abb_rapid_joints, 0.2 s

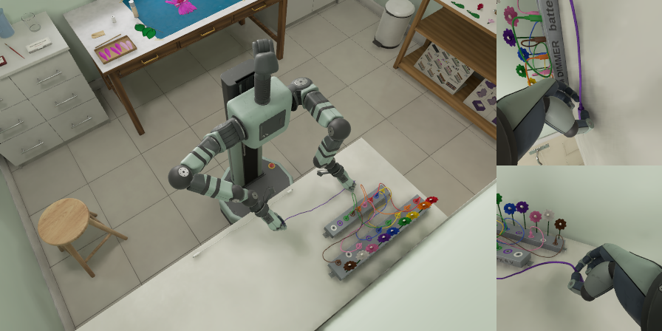R joints 138 65 26 132 16 27 -22, 480 -200 165, 21 53 -82, 97 -22 11, 0, tips 14 30 91, 16 44 92, 5 37 56, -8 35 50. L joints 107 -8 16 115 57 42 7, 471 246 1, 14 63 -76, -97 23 1, 11, tips 14 -23 90, 14 -56 91, 6 -36 62, -9 -34 55. Torso joints 683. Base. Camera 848 -602 1570, -42 27 -86, 58 81 -3
T_ROB_R: MoveAbsJ [138.2,64.9,25.8,132.5,16.5,27.3,-21.5], vmax, fine, tool0;
T_ROB_R: g_MoveTo 0.0;
T_ROB_R: Set_thumb [14.3,29.9,90.7];
T_ROB_R: Set_index [16.2,44.2,91.8];
T_ROB_R: Set_middle [5.4,36.6,55.8];
T_ROB_R: Set_ring [-8.3,34.8,50.0];
T_ROB_L: MoveAbsJ [107.2,-8.2,15.5,114.9,57.4,41.5,7.0], vmax, fine, tool0;
T_ROB_L: g_MoveTo 11.2;
T_ROB_L: Set_thumb [14.3,-22.5,89.9];
T_ROB_L: Set_index [14.4,-56.5,91.0];
T_ROB_L: Set_middle [5.6,-36.2,62.3];
T_ROB_L: Set_ring [-8.8,-33.9,55.1];
Set_torso [682.5];
Set_base [0.0,0.0,0.0];

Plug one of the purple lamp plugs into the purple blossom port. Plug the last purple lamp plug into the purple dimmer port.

T_ROB_R: MoveAbsJ [138.2,64.8,25.8,132.4,16.5,27.3,-21.4], vmax, fine, tool0;
T_ROB_R: g_MoveTo 0.4;
T_ROB_R: Set_thumb [14.6,33.1,89.5];
T_ROB_R: Set_index [16.7,40.8,89.8];
T_ROB_R: Set_middle [5.4,36.6,56.0];
T_ROB_R: Set_ring [-8.3,34.8,50.1];
T_ROB_L: MoveAbsJ [107.1,-8.2,15.5,114.8,57.2,41.5,6.8], vmax, fine, tool0;
T_ROB_L: g_MoveTo 5.8;
T_ROB_L: Set_thumb [14.3,-26.5,90.9];
T_ROB_L: Set_index [14.4,-52.5,92.0];
T_ROB_L: Set_middle [5.6,-36.2,62.4];
T_ROB_L: Set_ring [-8.8,-33.9,55.2];
Set_base [-0.1,0.0,0.0];
